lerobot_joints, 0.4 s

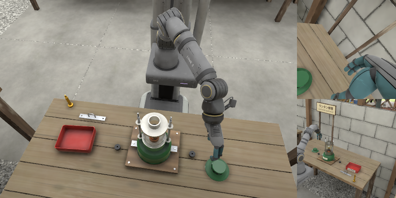R joints 1 36 34 74 -38 42 31, 603 209 217, 0 0 -100, 98 21 0, 56, tips 13 5 104, 18 74 106, 4 74 105. Torso joints 475. Base. Camera 907 44 868, -59 -11 -80, -15 99 -2
{"j1.pos": 1.0, "j2.pos": 36.0, "j3.pos": 34.1, "j4.pos": 74.3, "j5.pos": -38.5, "j6.pos": 41.8, "j7.pos": 30.8, "grip.pos": 69, "thumb_x.pos": 12.8, "thumb_y.pos": 5.5, "thumb_z.pos": 104.4, "index_x.pos": 17.7, "index_y.pos": 73.9, "index_z.pos": 105.5, "middle_x.pos": 3.6, "middle_y.pos": 73.8, "middle_z.pos": 105.4, "t1.pos": 475.4, "forward.pos": 0.0, "left.pos": 0.0, "turn_left.pos": 0.0}

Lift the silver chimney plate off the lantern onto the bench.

{"j1.pos": 15.9, "j2.pos": 24.8, "j3.pos": 38.7, "j4.pos": 76.1, "j5.pos": -26.7, "j6.pos": 48.6, "j7.pos": 19.0, "grip.pos": 70, "thumb_x.pos": 12.9, "thumb_y.pos": 5.4, "thumb_z.pos": 104.4, "index_x.pos": 17.8, "index_y.pos": 73.8, "index_z.pos": 105.5, "middle_x.pos": 3.5, "middle_y.pos": 73.0, "middle_z.pos": 105.4, "t1.pos": 475.4, "forward.pos": 0.1, "left.pos": -0.1, "turn_left.pos": 0.0}
